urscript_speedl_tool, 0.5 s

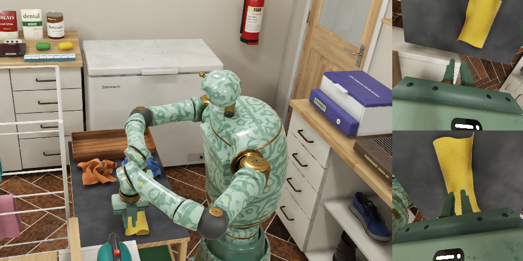R -129 1065 1297, 0 100 0, -96 0 -29, 15. L -133 1030 1137, -1 100 9, 96 -2 28, 15. Base. Camera 1132, 4 50 87, 100 -8 0

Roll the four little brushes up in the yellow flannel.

speedl(in_tool([0.000, -0.002, 0.017, 0.00, 0.00, 0.00]), a=5) # right
rq_move(66) # right
speedl(in_tool([0.000, 0.000, 0.000, 0.00, 0.00, 0.00]), a=5) # left
rq_move(220) # left
set_base([0.000, 0.000, 0.000])
